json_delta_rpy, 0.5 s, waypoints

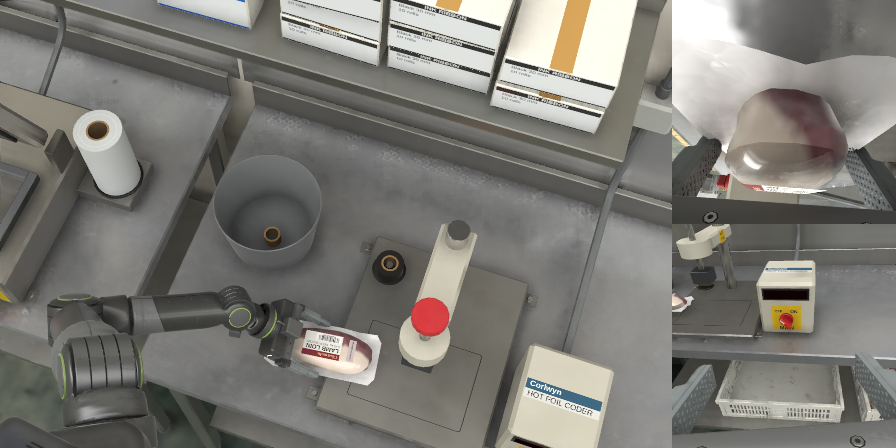R 632 -262 281, 32 88 -34, 94 -33 3, 110. L 391 394 64, 70 -27 -67, 35 94 -1, 96. Camera 353 -169 1809, 6 43 -90, 99 -14 0

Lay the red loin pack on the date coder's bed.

{"right": {"position": {"x": -0.7, "y": 0.8, "z": 0.2}, "rotation": {"roll": 0.0, "pitch": -0.1, "yaw": 0.0}}, "left": {"position": {"x": 115.9, "y": -37.1, "z": 0.0}, "rotation": {"roll": 0.0, "pitch": -0.3, "yaw": -0.2}, "grip": 0.81}}
